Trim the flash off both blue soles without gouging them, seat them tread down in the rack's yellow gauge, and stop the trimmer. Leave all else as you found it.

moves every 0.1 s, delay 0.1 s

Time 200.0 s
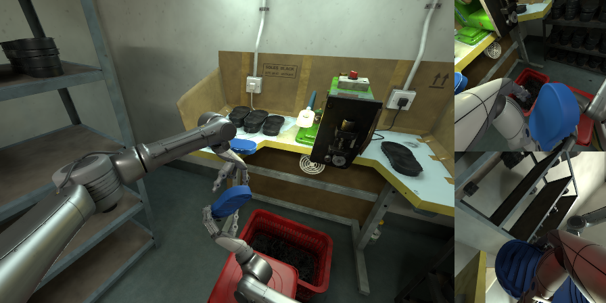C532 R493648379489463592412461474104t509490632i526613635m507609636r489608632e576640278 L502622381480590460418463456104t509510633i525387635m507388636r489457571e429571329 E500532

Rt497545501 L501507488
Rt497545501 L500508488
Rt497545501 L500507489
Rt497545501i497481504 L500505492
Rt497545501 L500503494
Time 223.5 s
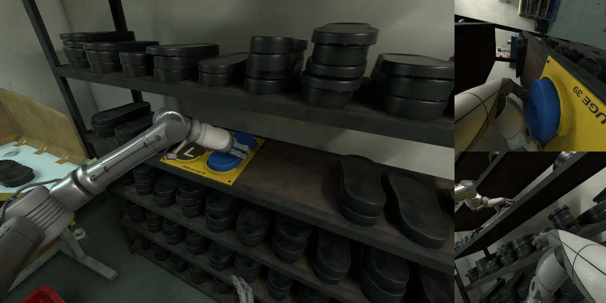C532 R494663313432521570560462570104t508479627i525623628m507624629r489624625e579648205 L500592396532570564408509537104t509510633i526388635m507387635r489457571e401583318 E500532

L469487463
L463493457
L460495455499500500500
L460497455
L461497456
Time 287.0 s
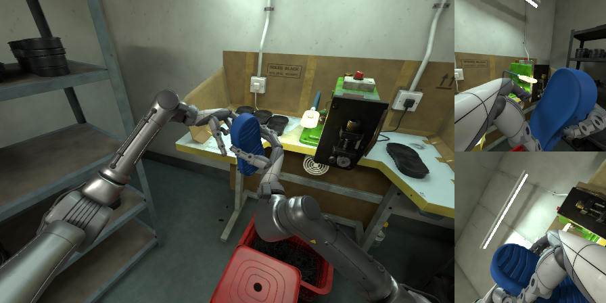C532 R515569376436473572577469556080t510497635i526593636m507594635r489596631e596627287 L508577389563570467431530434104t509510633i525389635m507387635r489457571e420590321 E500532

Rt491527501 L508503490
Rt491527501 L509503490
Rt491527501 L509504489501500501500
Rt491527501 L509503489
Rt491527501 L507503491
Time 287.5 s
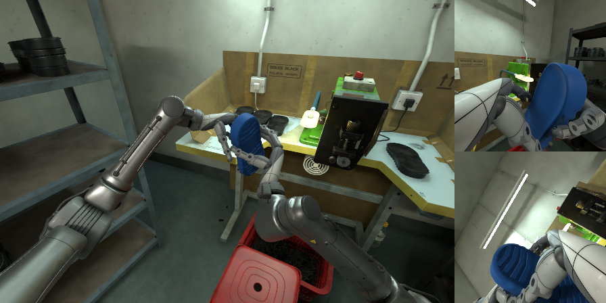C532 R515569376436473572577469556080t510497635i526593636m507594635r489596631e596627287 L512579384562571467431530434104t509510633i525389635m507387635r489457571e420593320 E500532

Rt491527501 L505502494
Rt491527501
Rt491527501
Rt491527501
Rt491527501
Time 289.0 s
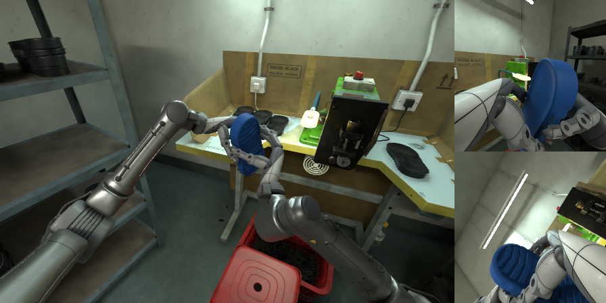C532 R515569376436473572577469556080t510497634i526593636m507594635r489596631e596627287 L515581382562571467431530434094t510501634i525388635m506395635r489457571e421595319 E500532

Rt492527501 Lt501474500i500512503m500513500r500500497
Rt492527501i499483499 Lt501467499i499515504m500517500
Rt492527501 Lt501469498m500518499r500500497
Rt492526501r500494500 Lt501468498i499511502m500519499r500500497
Rt492526500 Lt501468498r500500497
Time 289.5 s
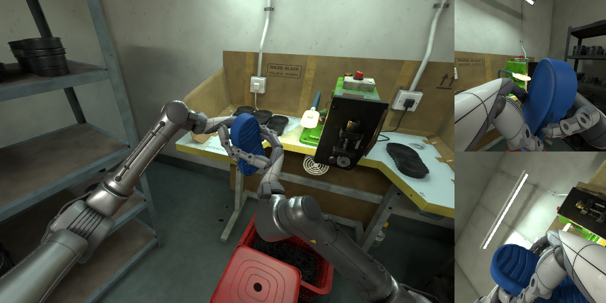C532 R515569376436473572577469556079t510498635i526592636m507593635r489595631e596627287 L515581382562571467431530434086t511497634i525395637m507396635r489457568e421595319 E500532

Rt492526500i499485498 Lt501468497r500500497
Rt492526500r499495500 Lt501467497i500508501m500516499r500499497
Rt494520501i499489499m500495499r500496500 Lt501467497r500499497
Rt498507501i500497500m500499500r500499500 Lt501467497r500499497
Rt500500501i500501500m500501500r500501500 Lt501467498r500499498
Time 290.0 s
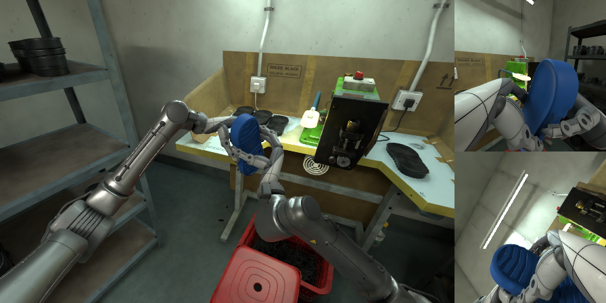C532 R515569376436473572577469556077t510498634i526591636m507592635r489594631e596627287 L515581382562571467431530434085t511498634i525396637m507398635r489456563e421595319 E500532

Rt500500501m500501500 Lt501467498
Rt500501500i500501500m500501500r500501500 Lt501467498r500498499
Ri500501501m500501500r500501500 Lt501467498m499515499
Rt500502501i500503501m500503500r500504500 Lt501466498
Rt499496498i500509500m500509500r500509500 Lt501466498
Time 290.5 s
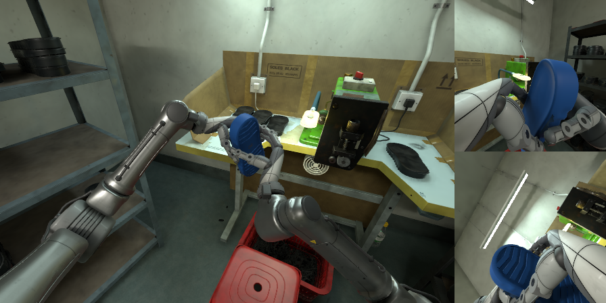C532 R514569376436473572577469556084t509493634i526594636m507594635r489596631e596627287 L515581382562571467431530434086t510499634i526396637m507398635r489453560e421595319 E500532

Rt499489495i500515499m500515500r500515500 Lt501466498
Rt498486492i499517497m499518499r499514499 Lt501465498
Rt498486493i499515495m499516496r499514497 Lt501465498i499507501
Rt498488495i499513494m500513494r499512495 Lt501465498
Rt499491498i500510495m500509495r500510495 Lt502465498
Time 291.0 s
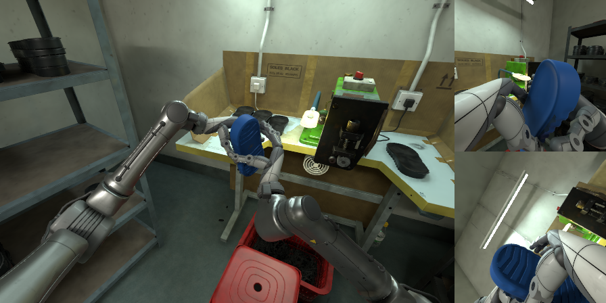C532 R515569376436473572577469556104t508480627i525613634m506614634r489614630e596627287 L515581382562571467431530434087t510500634i526396637m507398635r489453560e421595319 E500532

Rt499495499 Lt501465498
Rt500499500 Lt501465498
Rt500500499i500501499r500501499 Lt501465498
R500499498 Lt501465498i500507501
R504501494t500503500 Lt501465498
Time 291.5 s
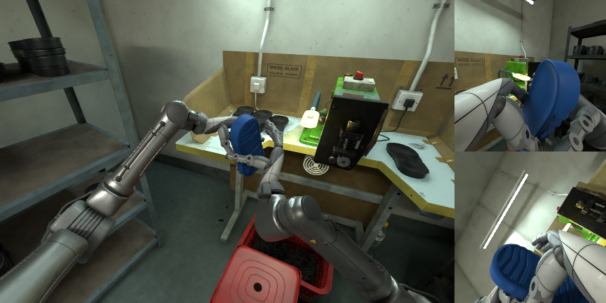C532 R515569376436473572577469556104t507474626i525623629m507623629r489624625e596627287 L515581382562571467431530434087t510500634i525396637m506398635r489453560e421595319 E500532

R509503489500500499500t500503501 Lt501465498
R515507481501501497500t500503501 Lt501465498
R518513476504503494500t500503501 L500499499t501465498
R512518480509507487500 L499502498500500502500t501465498
R502521488513511481500t500501500 L497507498500501503500t501465498
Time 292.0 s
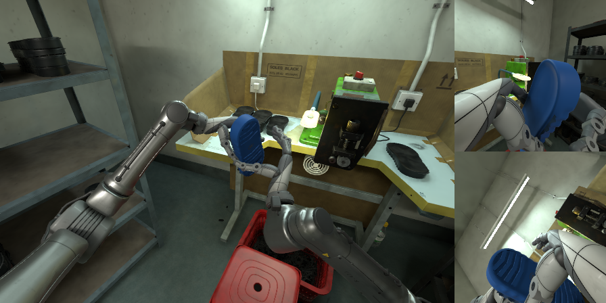C532 R520572370437474573576464554104t507478627i525623628m507623629r489624625e602628280 L515581382562571467431530434087t510500634i526396637m507398635r489453560e421595319 E500532

R493523493514513477500 L496511499500502505500t501465498
R490524493514513475500 L495514499499502506500t501465498
R491524492514513475500 L495515497499503507500t501465498i499507501
R491524490513513475500 L495516497499503508500t501465498m500515499
R490525488512513475500 L495518497500503509500t502465498
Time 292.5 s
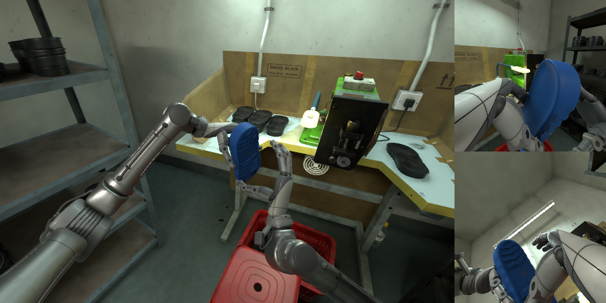C532 R519585366444480581562426525104t508479627i525624628m507623629r489624625e602633271 L513587381555576465426523436087t510500634i526396637m507398635r489453560e420594320 E500532

R489527486511513474500e504500493 L495520498500503509500t502465498
R488529485509512473500 L494522498499503510500t502465498
R488531483508512473500 L493523497499504511500t502465498
R487534483508511473500 L493524497499504512500t502465498
R486536483508510472500 L493526497499504512500t502465498
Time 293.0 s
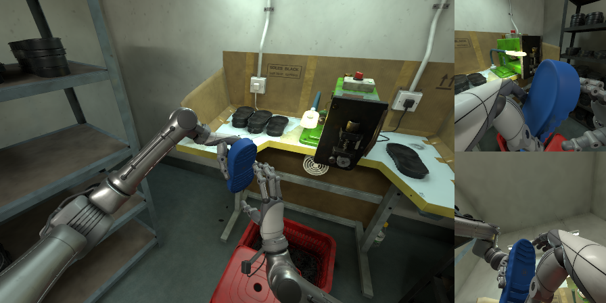C532 R514600359456488589523403499104t508479627i525624628m507623629r489624625e604635266 L509600380539583460420509441087t510500634i525396637m507398635r489453560e420592320 E500532

R485537486508509472500e504500495 L493527497499504512500t502465498
R485539488509509472500e502501497 L493527497499505512500t502465498
R485541492510510472500e497502500 L493526497499504512500t502465498
R485542496512510473500 L493525497499504511500t502465498i499506501
R485542501513510474500 L494524496499504510500t502465498
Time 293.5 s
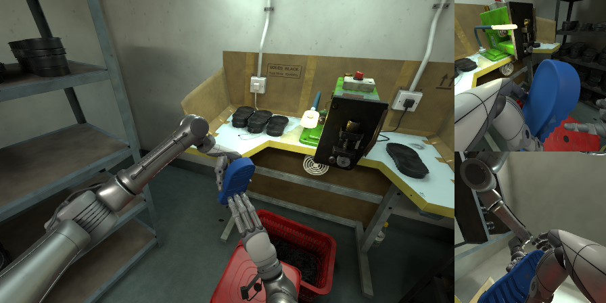C532 R507620353469492595472406483104t508479627i525624628m507623629r489624625e604636262 L505614379517588456416490447087t510500634i525396637m507398635r489453560e422590322 E500532

R485542505514510475500 L495522497499504510500t502465498
R485541510515511476500 L495520497500503510500t502465498
R485540513516512477500e474506514 L495518498500503509500t501465498
R486539516517513478500e470506516 L495517498499503508500t501465498
R487537519516513479500e467506516 L496516498499503507500t501465498
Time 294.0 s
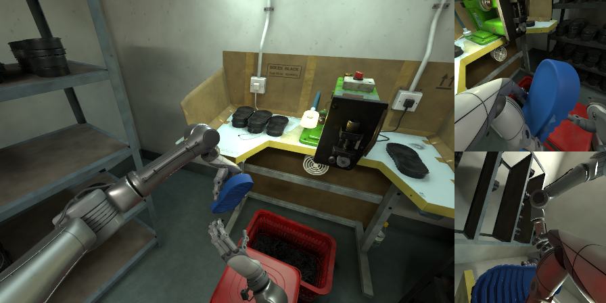C532 R500642356482477596430434471104t508479627i525624628m507623629r489624625e595640266 L501626378499589454416474453087t510500634i525395637m507398635r489453560e426590323 E500532

R489527523513511483500e468503518 L496515497500502506500t501465498
R491516525510509488500e472500519 L496513497500502506500t501465498
R494503522505505493500e481497517 L497509498t501465498
R497497517 L499505499500501503500t501465498
R500495509 L499501499t501465498
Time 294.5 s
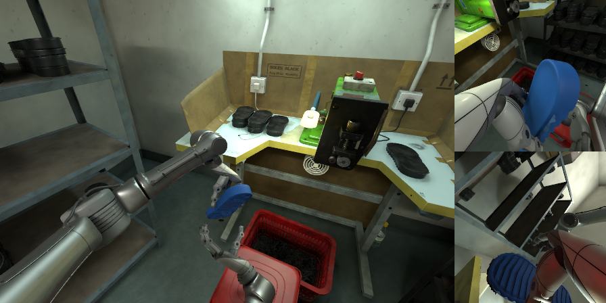C532 R495653367490459591412462473104t508479627i525624628m507623629r489624625e580640274 L499634377487587453417465456087t510500634i525395637m507398635r489453560e429590323 E500532

L500500498t501465498i500506501
Lt501465498
Lt501465498
Lt501465498
Lt501465498
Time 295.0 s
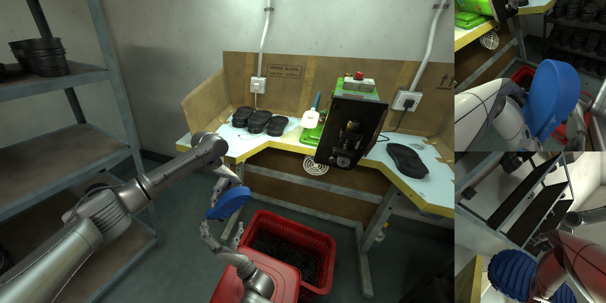C532 R495652370490460591411462473104t508479627i525624628m507623629r489624625e580640276 L499635377486587453418464457087t510500634i526395637m507398635r489453560e430590323 E500532

Lt501465498
R501499499 Lt501465498
Lt501465498
Lt501465498
Lt501465498
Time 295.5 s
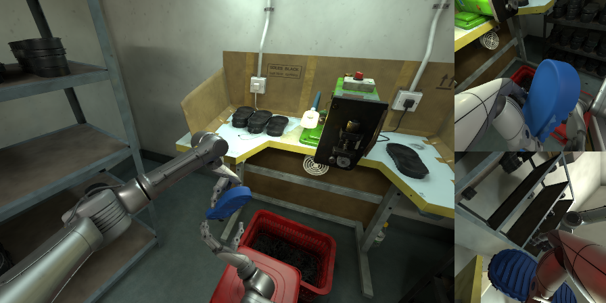C532 R495652370490460591411462473104t508479627i525624628m507623629r489624625e580640276 L499635377486587453418464457087t510500634i526395637m507398635r489453560e430590323 E500532

Lt502465498
Lt502465498
Lt502465498
Lt502465498
Lt502465498
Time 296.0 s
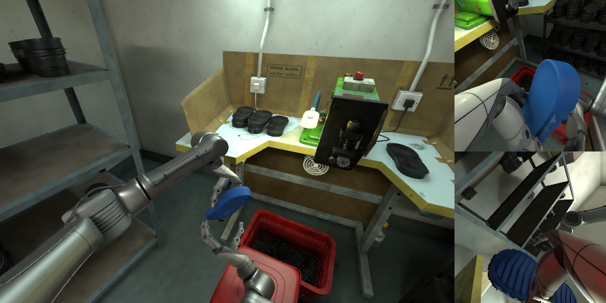C532 R495652370490460591411462473104t508479627i525624628m507623629r489624625e580640276 L499635377486587453418464457087t510500634i526395637m507398635r489453560e430590323 E500532

Lt502465498i499506501
Lt502465498
Lt502465498
Lt502465498
Lt502465498
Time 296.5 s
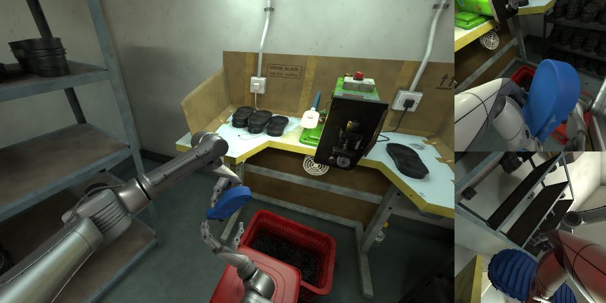C532 R495652370490460591411462473104t508479627i525624628m507623629r489624625e580640276 L499635377486587453418464457087t510500634i525395637m507398635r489453560e430590323 E500532

Lt502465498
Lt502465498
R499499501 Lt502465498
R499498503 Lt502465498
R499496505 Lt502465498
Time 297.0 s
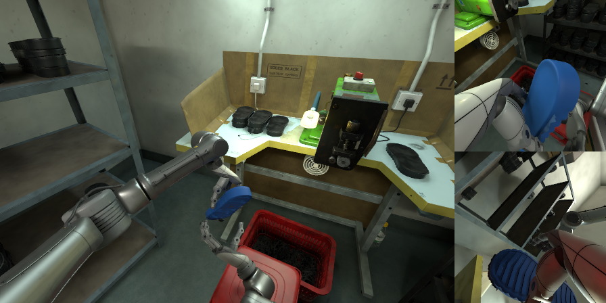C532 R495653370490460591411462473104t508479627i525624628m507623629r489624625e580640276 L499635377486587453418464457087t510500634i525395637m507398635r489453560e430590323 E500532

R499494508 Lt502465498
R498493510500501501500 Lt502465498i499505501
R498493511 Lt502465498
R498493511 Lt502464497
R498493511 Lt502464497
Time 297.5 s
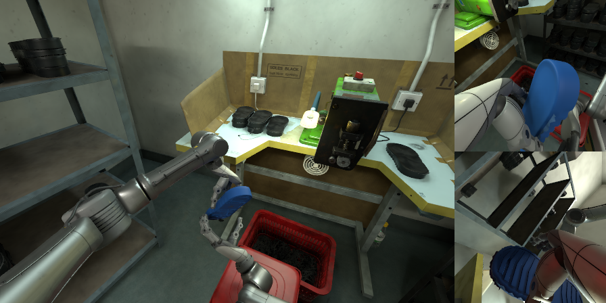C532 R494650375491460591411461474104t508479627i525624628m507623629r489624625e578639278 L499635377486587453418464457087t510499634i525395637m507397635r489453560e430590323 E500532

R498494509 Lt502464497i500506501
R499495507 Lt501466497m500517499
R500496504 Lt501466497
Lt501466498
Lt501466498
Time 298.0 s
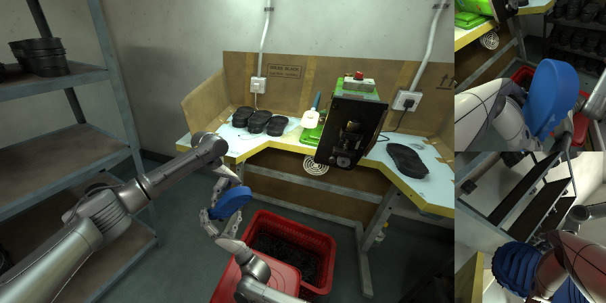C532 R493648379491460591411461474104t508479627i525624628m507623629r489624625e576638281 L499635377486587453418464457088t511499634i526394637m507397635r489453560e430590323 E500532

Lt501465498
Lt501465497
Lt501465497
Rt500503501i500497502m500496502r500497502 Lt501465497
Rt501505502i500495503m500495503r500495503 Lt501465498
